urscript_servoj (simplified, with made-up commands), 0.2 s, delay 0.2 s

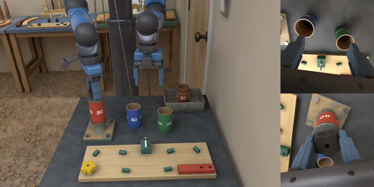R joints -19 37 55 0 -92 -102, 615 -31 177, 0 0 -100, -86 -51 0, 44. L joints -5 22 83 0 -105 0, 565 169 195, 0 0 -100, 10 100 0, 80. Torso joints 832. Base. Camera 1460 193 640, -87 -6 -48, -4 100 -4
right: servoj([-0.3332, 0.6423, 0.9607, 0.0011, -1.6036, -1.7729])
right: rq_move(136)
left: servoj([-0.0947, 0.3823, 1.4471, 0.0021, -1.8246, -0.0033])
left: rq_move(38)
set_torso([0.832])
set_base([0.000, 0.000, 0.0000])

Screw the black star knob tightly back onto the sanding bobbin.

right: servoj([-0.3322, 0.6428, 0.9604, 0.0018, -1.6031, -0.9068])
right: rq_move(169)
set_base([0.000, 0.000, 0.0004])
